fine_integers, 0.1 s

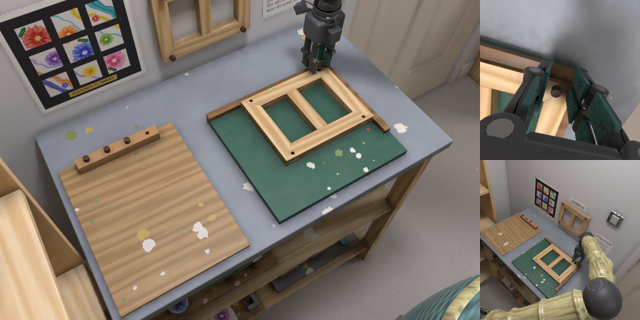R 743 -398 63, 0 0 -100, -18 -98 0, 30. Base. Camera 232 304 890, 41 -36 -84, -66 -75 0
74315,-39756,6273,-31251,2812,-42,3045,0,0,0

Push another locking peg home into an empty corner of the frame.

74275,-39777,6641,-31252,2813,-40,3045,7,0,0
